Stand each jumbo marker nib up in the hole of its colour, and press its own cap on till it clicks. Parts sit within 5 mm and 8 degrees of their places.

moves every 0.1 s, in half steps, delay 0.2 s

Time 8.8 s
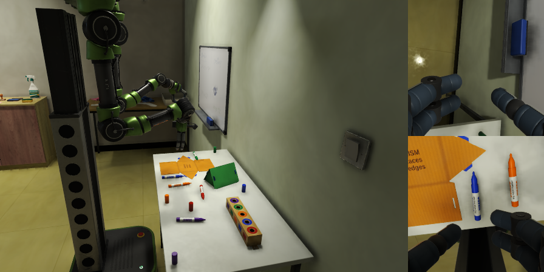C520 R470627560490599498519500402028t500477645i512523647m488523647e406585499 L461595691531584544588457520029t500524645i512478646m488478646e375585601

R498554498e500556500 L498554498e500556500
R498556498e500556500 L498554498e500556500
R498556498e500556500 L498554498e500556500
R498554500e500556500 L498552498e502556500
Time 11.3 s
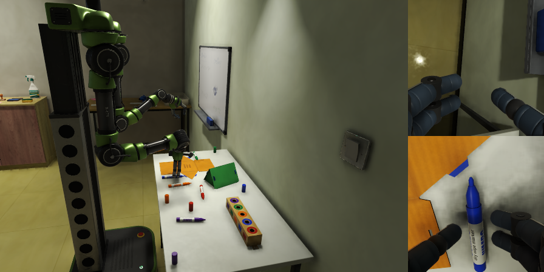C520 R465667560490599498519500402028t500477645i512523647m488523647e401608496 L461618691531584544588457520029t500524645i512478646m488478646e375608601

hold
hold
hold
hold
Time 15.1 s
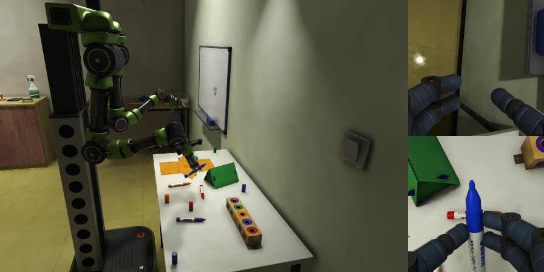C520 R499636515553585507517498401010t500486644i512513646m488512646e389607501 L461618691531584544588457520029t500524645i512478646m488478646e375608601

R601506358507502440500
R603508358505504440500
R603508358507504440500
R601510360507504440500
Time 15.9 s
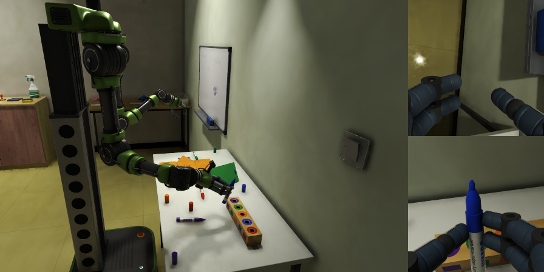C520 R533637472593535512513497401010t500486644i512513646m488512646e414608494 L461618691531584544588457520029t500524645i512478646m488478646e375608601

R544504435503504472500
R523502466
hold
hold
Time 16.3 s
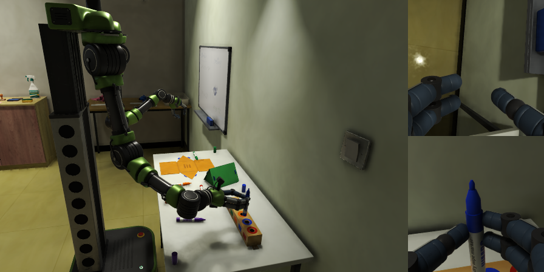C520 R544638457599513511511497401010t500486644i512513646m488512646e426605483 L462618691531584544588457520029t500524645i512478646m488478646e375608601

hold
hold
hold
hold
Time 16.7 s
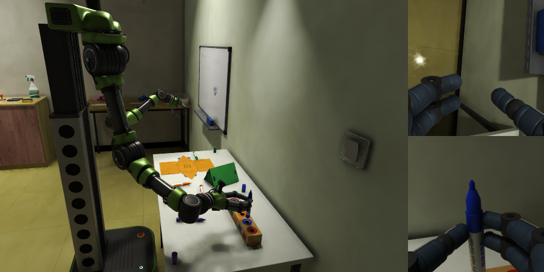C520 R545638456599511510510497401010t500486644i512513646m488512646e427605483 L461618691531584544588457520029t500524645i512478646m488478646e375608601

R500498502
R499498504
hold
hold
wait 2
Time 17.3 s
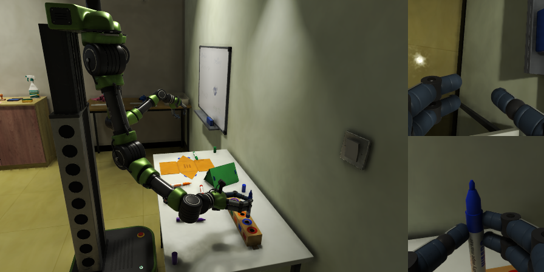C520 R545638456599512510510497401010t500486644i512513646m488512646e427605483 L461618691531584544588457520029t500524645i512478646m488478646e375608601

R494510497500498498500
R493522495501498496500t500516493i500486494
R493532493
R495534495501500496500
R498540498
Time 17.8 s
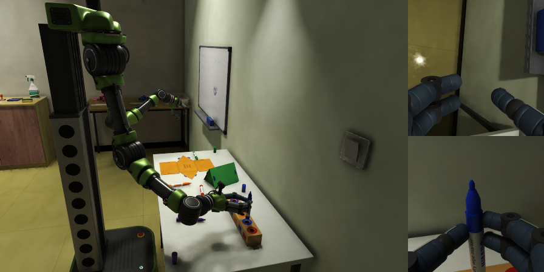C520 R545641456599510511511497401010t500486644i512513646m488512646e428604482 L461618691531584544588457520029t500524645i512478646m488478646e375608601

R498546500
R498554502
R498554502
R498540502
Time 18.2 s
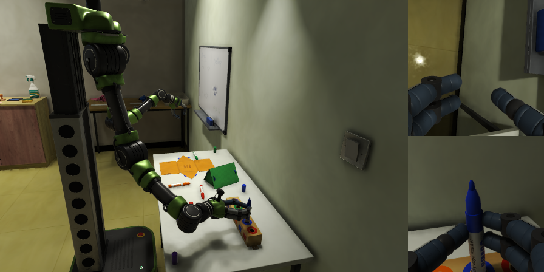C520 R545648455599509511511497401010t500486644i512513646m488512646e431603479 L461618691531584544588457520029t500524645i512478646m488478646e375608601

hold
hold
hold
hold
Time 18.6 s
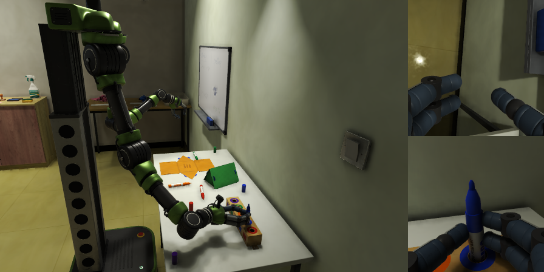C520 R545653455599509511511497401010t500486644i512513646m488512646e434601477 L461618691531584544588457520029t500524645i512478646m488478646e375608601

Rt500512495i500490496m500489496
Rt500504499i500496499m500496499
Rt500499500i500501500m500501500
Rt500498500i500502500m500502500
Rt500497500i500503500m500503500
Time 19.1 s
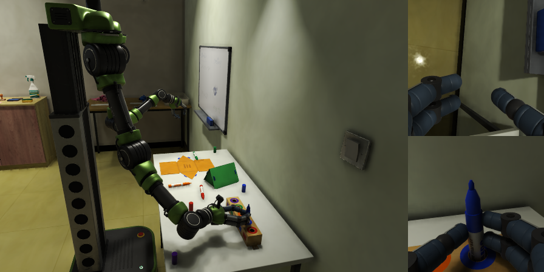C520 R545653455599509511511497401012t500484645i512514646m488513647e434601477 L461618691531584544588457520029t500524645i512478646m488478646e375608601

Rt500496500i500504500m500504500
Rt500494500i500506500m500508500
hold
Ri500504501
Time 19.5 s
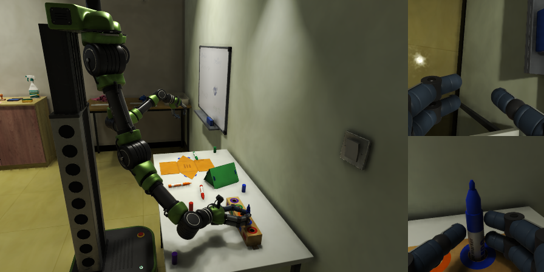C520 R544653455599509511511497401021t500480645i512518646m488518647e434601477 L461618691531584544588457520029t500524645i512478646m488478646e375608601

hold
R496498499
R482490501497500504500i500501500
R462482505497500508500
R437478533494498521500
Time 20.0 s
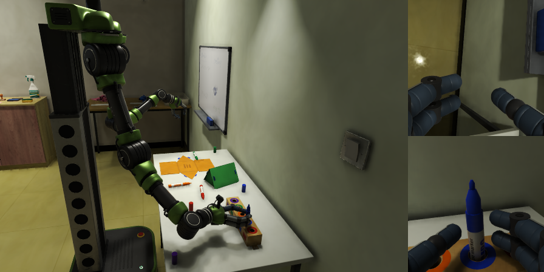C520 R544653455599509511511497401028t500477645i512522647m488522647e433602477 L461618691531584544588457520029t500524645i512478646m488478646e375608601

R417478564493496535500
R405484596491496551500
R401490620489496559500
R403492631486496565500 L498500502
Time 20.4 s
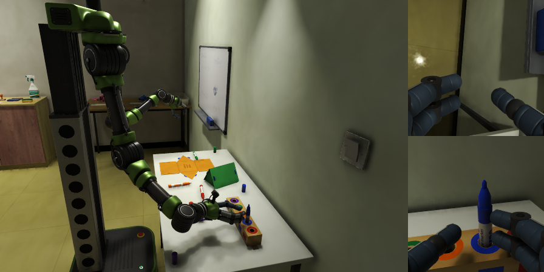C520 R535651461597522512513496401029t500477645i512523647m488523647e418607490 L461618691531584544588457520029t500524645i512478646m488478646e375608601

R404496635486494567500
R406496635485494568500
R406498635485494570500
R406500635487494571500
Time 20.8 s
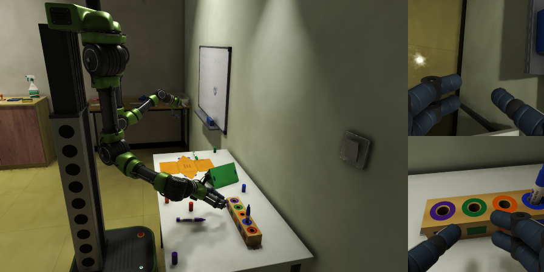C520 R519651482582556511517494402029t500477645i512523647m488523647e401608502 L461618691531584544588457520029t500524645i512478646m488478646e375608601

R404500635487494571500
R406502635487494571500
R406502637487494571500
R408504638487494571500
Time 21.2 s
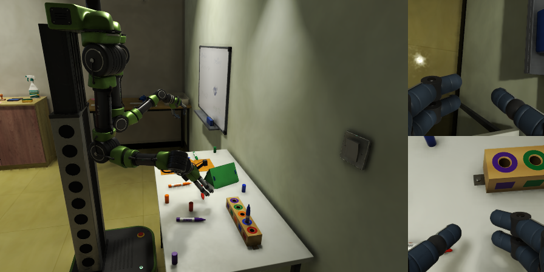C520 R504652504555583508523494403029t500477645i512523647m488523647e394607502 L461618691531584544588457520029t500524645i512478646m488478646e375608601

R410504638487494571500
R410508634487494569500
R418514625488494563500
R438526594493496552500
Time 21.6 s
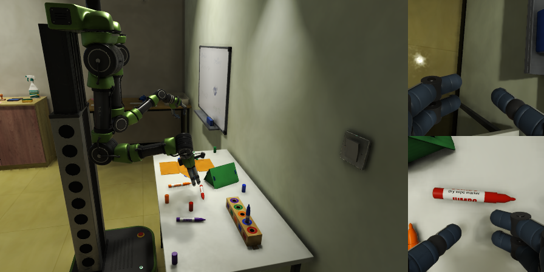C520 R489653525519598501528496404029t500477645i512523647m488523647e399608498 L461618691531584544588457520029t500524645i512478646m488478646e375608601

R461534560495496536500
R480530529
R492518511500498510500
hold
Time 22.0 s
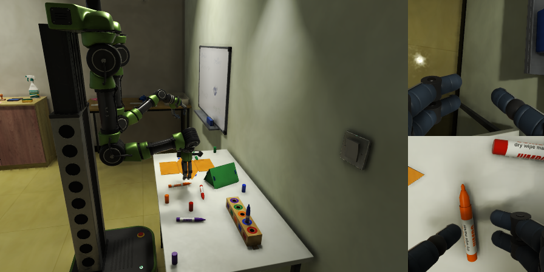C520 R479657539495600496530498405029t500477645i512523647m488523647e405608499 L461618691531584544588457520029t500524645i512478646m488478646e375608601

hold
R498500500
hold
R494506499
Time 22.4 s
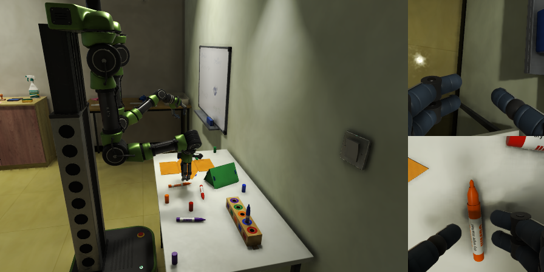C520 R478659540490599496531499405029t500477645i512523647m488523647e407608500 L461618691531584544588457520029t500524645i512478646m488478646e375608601

R489518496502502500500
R485530495
R485538495
R489542496
R494540499
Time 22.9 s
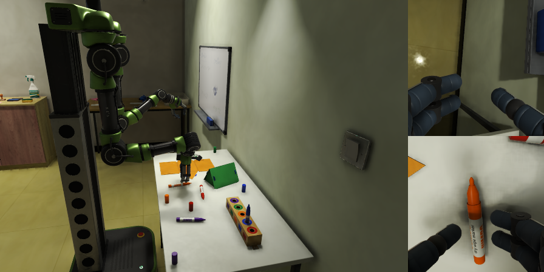C520 R476663540490599497530500405029t500477645i512523647m488523647e405608499 L461618691531584544588457520029t500524645i512478646m488478646e375608601

R498532500
R498520500
hold
hold
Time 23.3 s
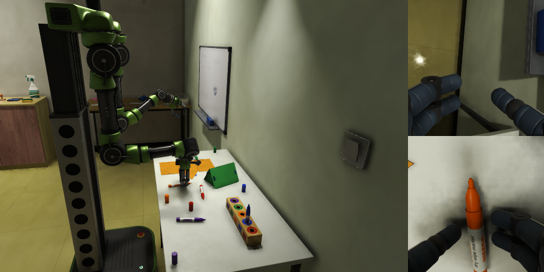C520 R476669540490599497530500405029t500477645i512522647m488523647e405608499 L461618691531584544588457520029t500524645i512478646m488478646e375608601

hold
Rt500504500i500496500m500495500
hold
Rm500495500
Rt500504501i500496501m500495500
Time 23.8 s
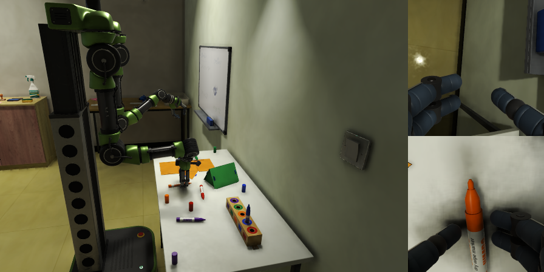C520 R476669540490599497530500405026t500478645i512522646m488521647e405608499 L461618691531584544588457520029t500524645i512478646m488478646e375608601

Ri500496501m500495500
Rt500504500i500496500m500495500
Rt500506500i500494500m500495500
Rt500503500i500494500m500497500
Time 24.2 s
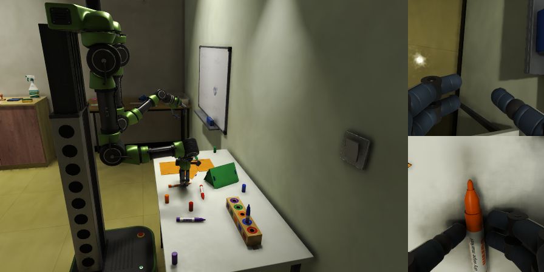C520 R476668540490599497530500405017t500483646i512519647m488515647e405608499 L461618691531584544588457520029t500524645i512478646m488478646e375608601

Rt500500499m500499500
Rt500499499i500495500m500499499
Rt500502499i500499500m500498499
Rt500510497i500495498m500493497
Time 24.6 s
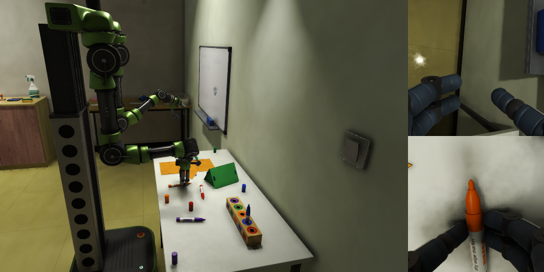C520 R476668540490599497530500405014t500484646i512515647m488514647e405608499 L461618691531584544588457520029t500524645i512478646m488478646e375608601

Rt500517494i500490496m500488496
Rt500520491i500485494m500483493
R498492498500500498500
R499472496503500494500i500484494
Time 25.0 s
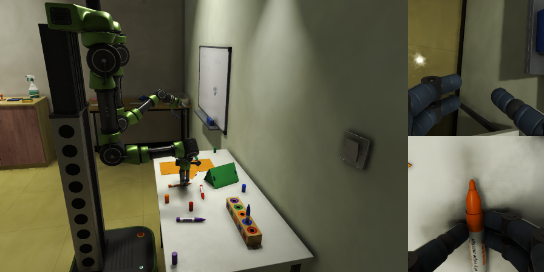C520 R476669540490599497530500405010t500486645i512515646m488514647e405608499 L461618691531584544588457520029t500524645i512478646m488478646e375608601

R512454478505500485500
R532440449510502469500t500517492
R554438416513502454500
R571444389515502440500
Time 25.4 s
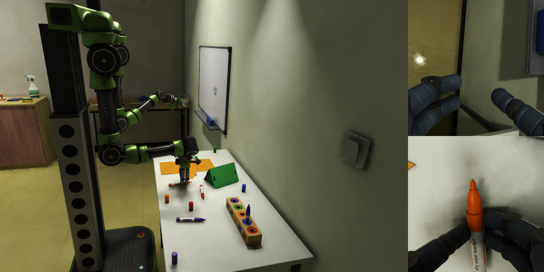C520 R477664538495600498530500405010t500487645i512514647m488513647e402608498 L461618691531584544588457520029t500524645i512478646m488478646e375608601

R582450375517502432500
R587456368517502428500
R590458366516502426500
R592460366516502424500
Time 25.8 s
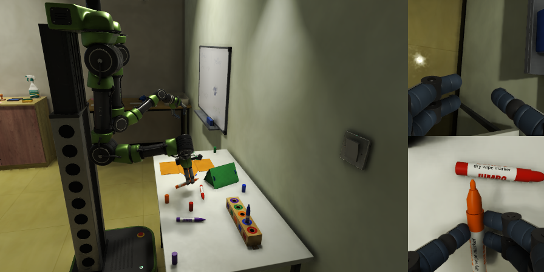C520 R489656522526596508529500404010t500487645i512514647m488513647e393607500 L461618691531584544588457520029t500524645i512478646m488478646e375608601

R592462364516502422500
R592462364518504422500
R592462364518504422500
R592462362518504424500
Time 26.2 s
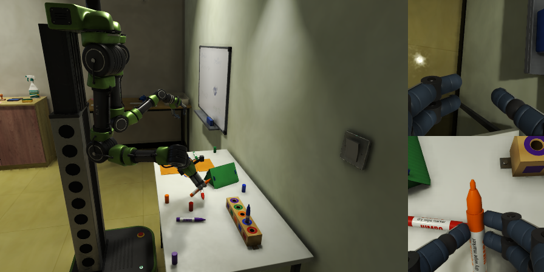C520 R505649501562577516528498404010t500487645i512514647m488513647e395607504 L461618691531584544588457520029t500524645i512478646m488478646e375608601

R592462364516504424500
R594462365518504426500
R595466383514504433500
R594472411512502447500
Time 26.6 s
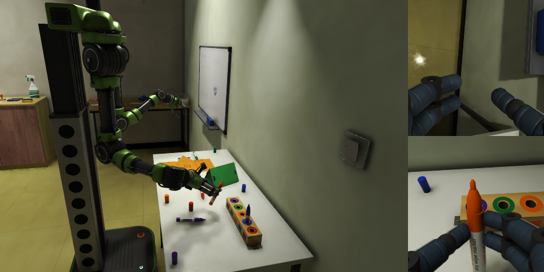C520 R519644483585548522526497403010t500487645i512514647m488513647e404608501 L461618691531584544588457520029t500524645i512478646m488478646e375608601

R587480447509502463500
R575488477504502476500
R555494498
R532496504501502494500
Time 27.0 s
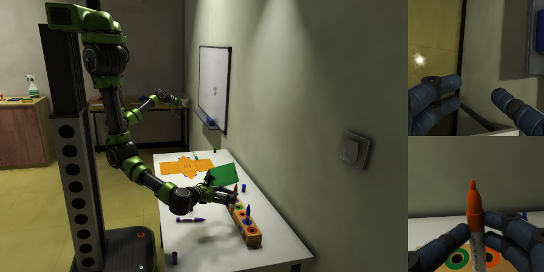C520 R536638467596515523524497403010t500487645i512514647m488513647e422606487 L461618691531584544588457520029t500524645i512478646m488478646e375608601

hold
Rt500516493i500484493
hold
hold
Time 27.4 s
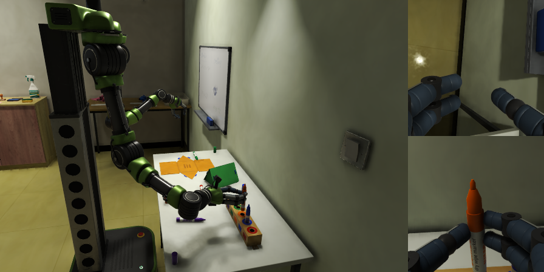C520 R541638467597511523523497403010t500487645i512514647m488513647e425605486 L461618691531584544588457520029t500524645i512478646m488478646e375608601

hold
R500512502
R500524502
R500534502502500500500
R498536500
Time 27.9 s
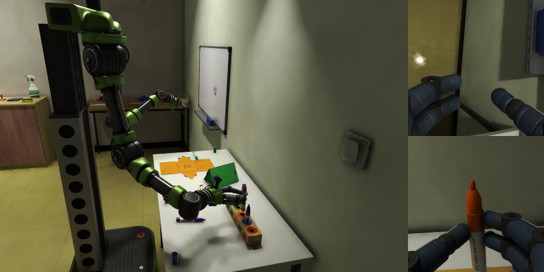C520 R542639467597511522523497403010t500487645i512514646m488513647e425605485 L461618691531584544588457520029t500524645i512478646m488478646e375608601

R498542500
R498548500
R498554500
R498554500
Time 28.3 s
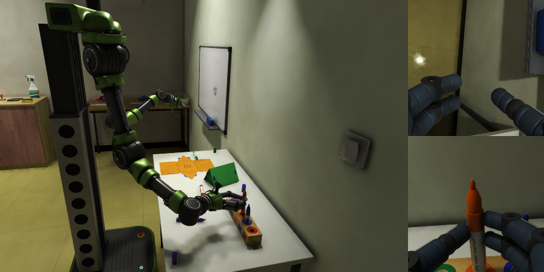C520 R542645467597511523523498403010t500487645i512514647m488513647e427605484 L461618691531584544588457520029t500524645i512478646m488478646e375608601

R498540500
hold
hold
hold
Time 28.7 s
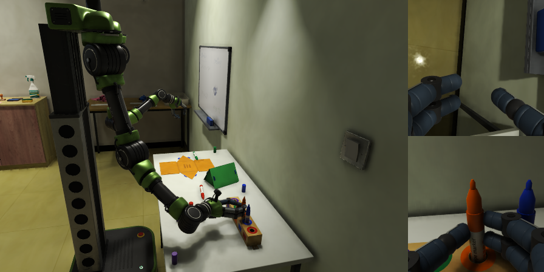C520 R542653467597511523523498403010t500487645i512514647m488513647e431603481 L461618691531584544588457520029t500524645i512478646m488478646e375608601

hold
Rt500512496i500487495m500487495
Rt500504499i500496499m500495499
Rt500499500i500501500m500501500
Rt500498500i500502500m500502500
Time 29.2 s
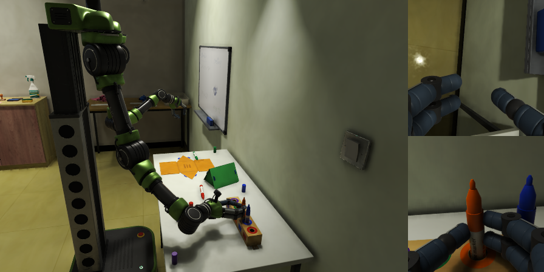C520 R542653467597511523523498403011t500486645i512514647m488513647e431603481 L461618691531584544588457520029t500524645i512478646m488478646e375608601

Rt500497500i500503500m500503500
Rt500496500i500504500m500504500
Rt500493500i500507500m500508500
Ri500505500
Rm500504500
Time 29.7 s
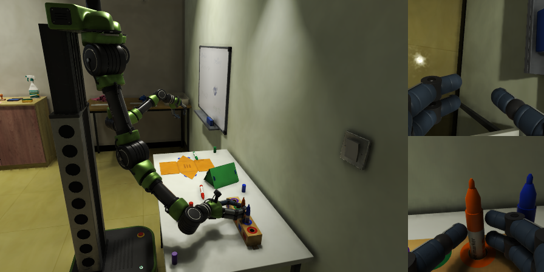C520 R542654467597512523523498403021t500481645i512519647m488518647e431603481 L461618691531584544588457520029t500524645i512478646m488478646e375608601

Rt500498500
R494496501498498500500
R480486500495494493500m500500499
R463474503490488486500
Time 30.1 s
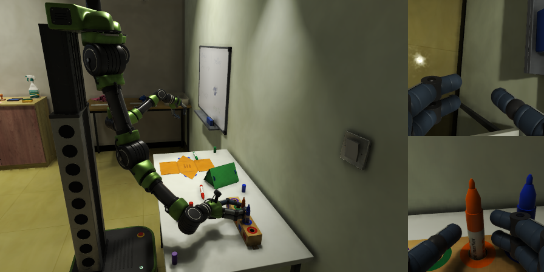C520 R542653467597511523523498403028t500477645i512522647m488522647e431603481 L461618691531584544588457520029t500524645i512478646m488478646e375608601

R450456529481474470500
R446442563471462456500
R450432597466452443500
R456428618461446436500
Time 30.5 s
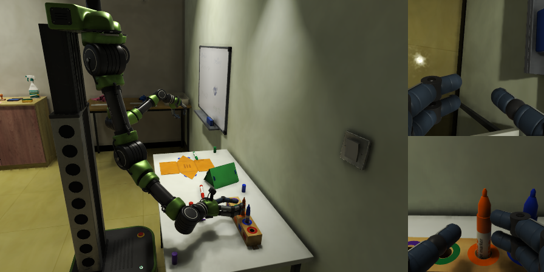C520 R535648471594502533533486407029t500477645i512522647m488522646e428604483 L461618691531584544588457520029t500524645i512478646m488478646e375608601

R460428629459442434500
R464432632459442434500
R464438632459442434500
R464446630460442432500
